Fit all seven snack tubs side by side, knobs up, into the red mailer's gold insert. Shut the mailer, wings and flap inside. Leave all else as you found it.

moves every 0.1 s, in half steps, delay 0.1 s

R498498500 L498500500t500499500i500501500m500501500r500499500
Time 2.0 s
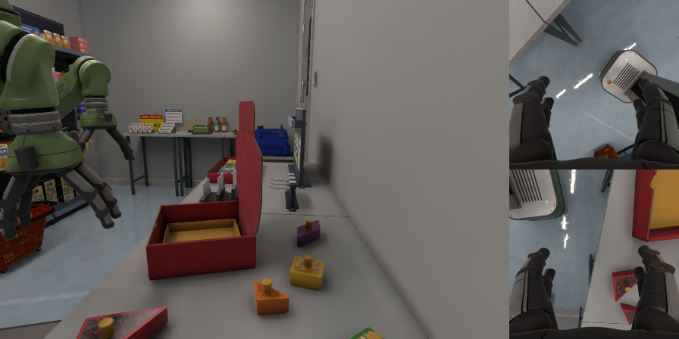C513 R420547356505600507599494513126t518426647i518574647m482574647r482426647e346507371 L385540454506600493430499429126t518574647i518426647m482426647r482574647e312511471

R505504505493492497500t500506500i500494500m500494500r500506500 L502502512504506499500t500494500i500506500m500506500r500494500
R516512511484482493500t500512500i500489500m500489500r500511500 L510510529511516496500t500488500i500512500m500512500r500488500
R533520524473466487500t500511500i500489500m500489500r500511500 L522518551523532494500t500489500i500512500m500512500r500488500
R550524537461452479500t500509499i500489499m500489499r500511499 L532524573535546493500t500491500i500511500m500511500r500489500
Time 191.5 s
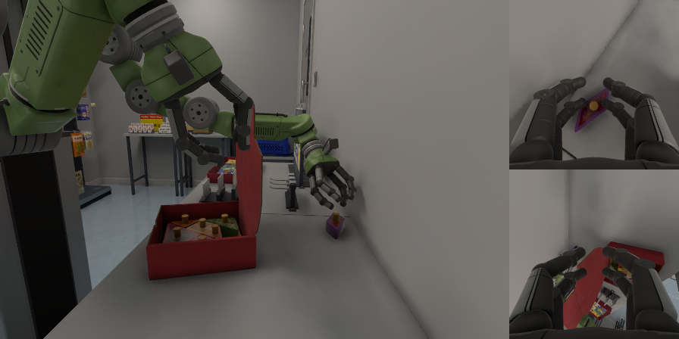C513 R489514346544585530415550483024t518480646i518520647m482520647r482480646e407507356 L554559419531566432409500459024t518520647i518480647m482480646r482520646e458506465

L498496500500500498500
L498498500
hold
hold
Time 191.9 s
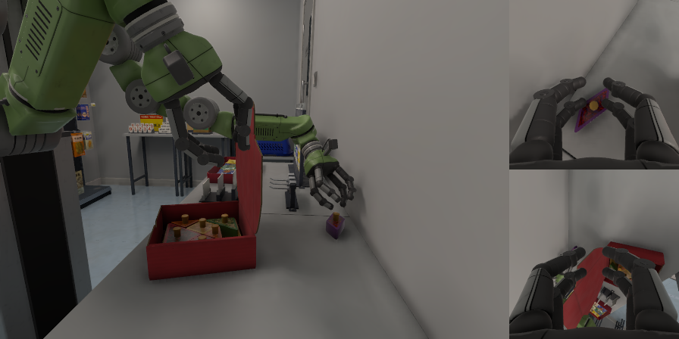C513 R489514346544585530415550483024t518480646i518520647m482520647r482480646e407507356 L554559419531566431409500459024t518520647i518480647m482480646r482520646e458506465

hold
hold
L498498498
hold
L498498500
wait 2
L496512501
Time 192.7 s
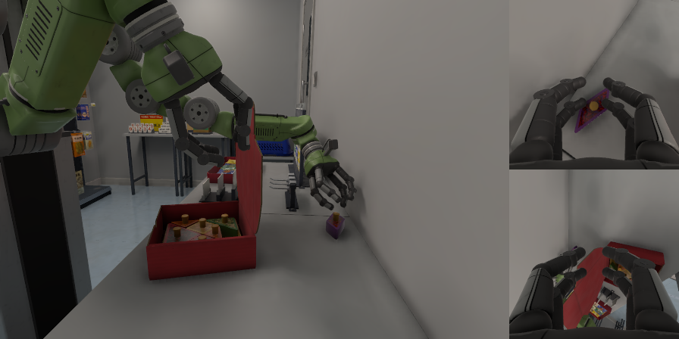C513 R489514346544585530415550483024t518480646i518520647m482520647r482480646e407507356 L554559419531566431409500459024t518520647i518480647m482480646r482520646e458506465

L496526503
L496534503
L498528500
L496518501
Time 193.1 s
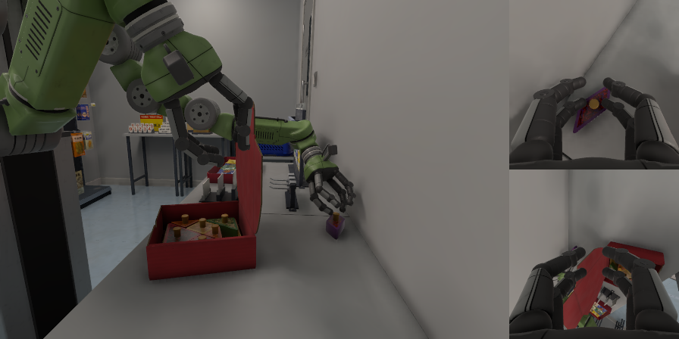C513 R489514346544585530415550483024t518480646i518520647m482520647r482480646e407507356 L554564419531566431409500459024t518520647i518480647m482480646r482520646e459506465

hold
hold
hold
Lt500497500i500504500m500502500r500498500
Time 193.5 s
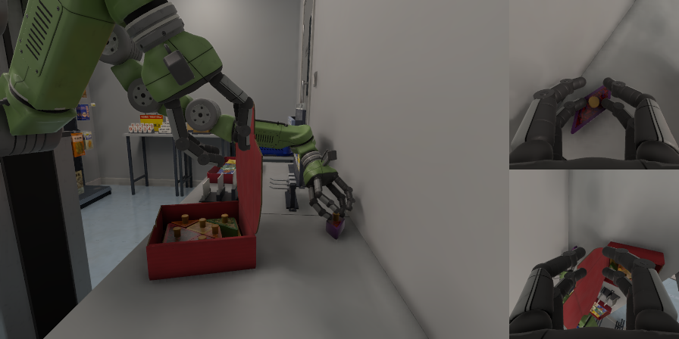C513 R489514346544585530415550483024t518480646i518520647m482520647r482480646e407507356 L554567419531566431409500459024t518520647i518480647m482480646r482520646e459507465

Lt500494500i500506500m500504500r500495500
Lm500504500
Lt500494500i500506500m500504500r500495500
Lt500495500i500506500m500504500r500495500
